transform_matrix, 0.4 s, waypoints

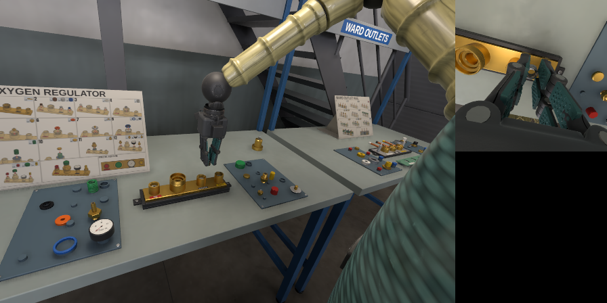R 672 -109 996, 0 1 -100, -23 -97 0, 15. Camera 181 255 1334, 66 -60 -45, -61 -78 14
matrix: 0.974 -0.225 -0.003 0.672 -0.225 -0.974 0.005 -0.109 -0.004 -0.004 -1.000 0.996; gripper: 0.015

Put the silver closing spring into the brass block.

matrix: 0.979 -0.205 0.002 0.671 -0.205 -0.979 0.011 -0.024 -0.001 -0.011 -1.000 0.999; gripper: 0.009
